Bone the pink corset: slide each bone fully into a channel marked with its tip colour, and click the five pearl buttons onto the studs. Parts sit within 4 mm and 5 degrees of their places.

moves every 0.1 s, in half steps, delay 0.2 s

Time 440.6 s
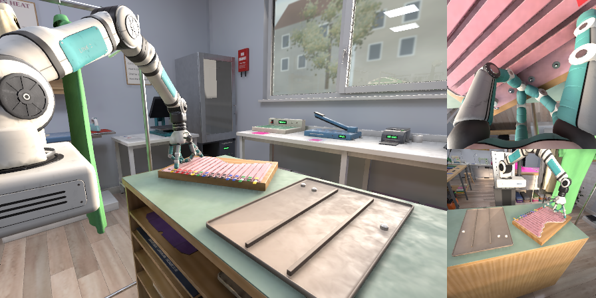C512 R451566493507600497408507538012t500486631i609465632m508512632r492511632l395466636e426450410

R499500498
R499490498
R500476500t500502499i494502505l505501503
R503464505i494502505l504501503
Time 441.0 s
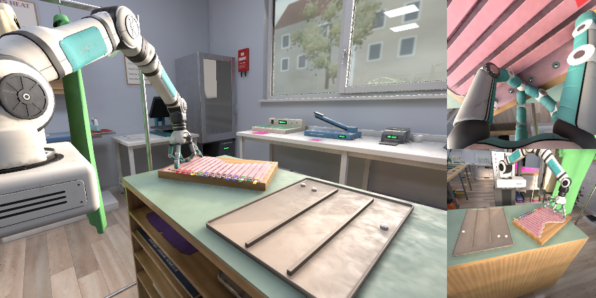C512 R451566493507600497408508538012t500485632i608465634m508511632r492511632l398467638e426450410

R504458507499500502500i494502504
R506470510
R507484514498500501500
R506502516i498500501m499498499
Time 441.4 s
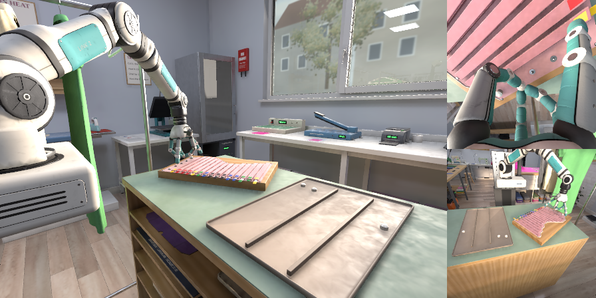C512 R451559495506600497408507538012t500485632i600468640m508511632r492511632l402468641e426449409

R507512514498500499500
R506518510
R503518503500500500500
R501512498
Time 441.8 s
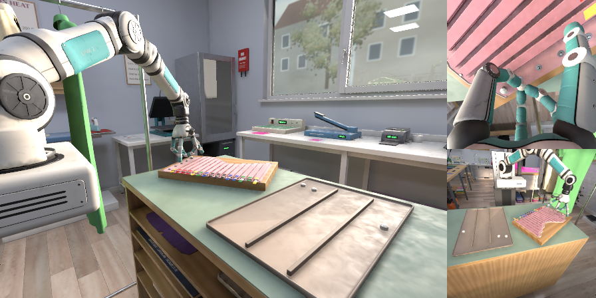C512 R453561499506600495408507538012t500486632i598468640m508511632r492511632l402468641e427454412

R501502498
Rt500503498r501499500
hold
hold
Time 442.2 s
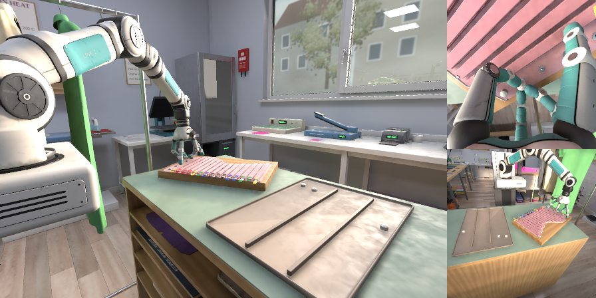C512 R453563499506600495408507538012t500486632i598468640m508511632r492511632l402468641e428455413

R499502498t500501499i501500500m500498499l499500499
R498506499i502499499r501500499l497499498
R498508499i503499498m500499499l496499497
R501506498i504499497m499499500l495498497
